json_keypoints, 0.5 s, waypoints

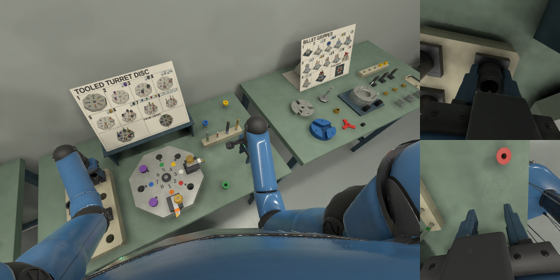R 438 -244 972, 0 0 -100, -97 -24 0, 46. L 516 445 877, 0 0 -100, 25 -97 0, 39. Base. Head -11 58. Camera 98 -13 1718, 52 -10 -85, -20 -98 0
{"right": {"points": [437.4, -243.9, 1092.2, 469.6, -236.2, 972.3, 406.0, -252.1, 972.2]}, "left": {"points": [516.1, 445.6, 996.7, 523.6, 416.9, 876.8, 508.8, 473.8, 876.7]}, "base": [0.0, 0.0, 0.000], "head": [-0.199, 1.016]}

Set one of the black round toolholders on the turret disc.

{"right": {"points": [437.4, -243.7, 1092.5, 469.6, -236.0, 972.6, 406.0, -252.0, 972.4]}, "left": {"points": [516.7, 442.9, 1061.2, 522.7, 420.0, 941.2, 511.1, 464.9, 941.1]}, "head": [-0.197, 1.016]}
